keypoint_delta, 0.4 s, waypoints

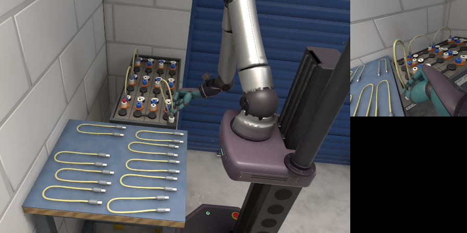R 56 721 978, -52 67 -53, -72 0 70, 0, tips 18 37 124, 16 54 126, 7 45 65, -10 43 57, -22 42 51. Base. Camera 792, 5 61 79, 100 -9 0

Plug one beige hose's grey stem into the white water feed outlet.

R497483538549510481524511487t496491500i499511499m500498508r500497509l501498507 B500500500
